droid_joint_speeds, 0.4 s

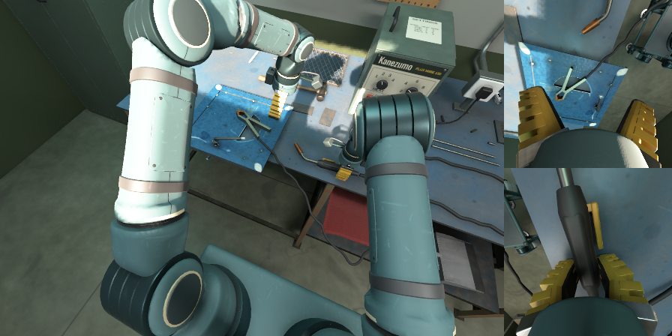R joints -30 73 -39 82 29 39 80, 618 -80 874, 0 0 -100, 100 2 0, 26. L joints 3 43 12 83 -39 64 -58, 627 182 1074, 0 11 -99, -100 -8 -1, 87. Torso joints 186. Camera 74 29 1570, 50 23 -83, 41 -91 0

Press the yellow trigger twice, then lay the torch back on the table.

[0.00, -0.01, 0.00, 0.01, 0.00, 0.01, 0.00, 0.39, 0.00, 0.00, 0.00, 0.00, 0.00, 0.00, 0.00, 0.00, 0.000]
